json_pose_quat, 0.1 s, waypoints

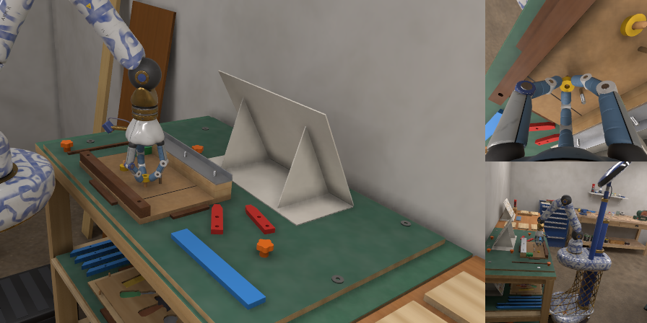R 395 -152 64, -1 -1 -100, 96 26 -1, 18, tips 0 -16 146, 16 9 146, -15 9 146. Base. Camera -131 -1149 593, 59 70 -39, 78 -62 8
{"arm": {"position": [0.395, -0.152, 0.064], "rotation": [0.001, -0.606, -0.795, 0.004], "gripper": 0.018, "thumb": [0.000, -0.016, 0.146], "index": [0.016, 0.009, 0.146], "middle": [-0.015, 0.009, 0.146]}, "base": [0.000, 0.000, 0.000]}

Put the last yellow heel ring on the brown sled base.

{"arm": {"position": [0.395, -0.152, 0.057], "rotation": [-0.004, -0.604, -0.797, 0.004], "gripper": 0.003, "thumb": [0.000, -0.008, 0.143], "index": [0.005, 0.003, 0.141], "middle": [-0.005, 0.004, 0.141]}}
